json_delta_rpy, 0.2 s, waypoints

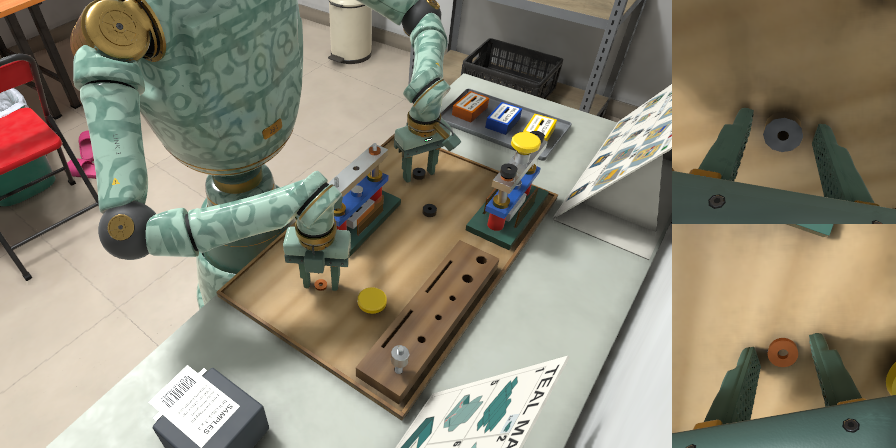R 433 -198 21, 1 0 -100, 87 50 1, 42. L 419 175 25, 0 0 -100, -50 -87 0, 50. Base. Camera 870 -676 822, -45 54 -71, 79 61 -4

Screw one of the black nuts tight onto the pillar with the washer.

{"right": {"position": {"x": 0.0, "y": -0.1, "z": 0.1}}, "left": {"position": {"x": 0.7, "y": 0.9, "z": -0.4}, "grip": 0.10}, "base": {"forward": 0.2, "left": -0.2, "turn_left": 0.0}}
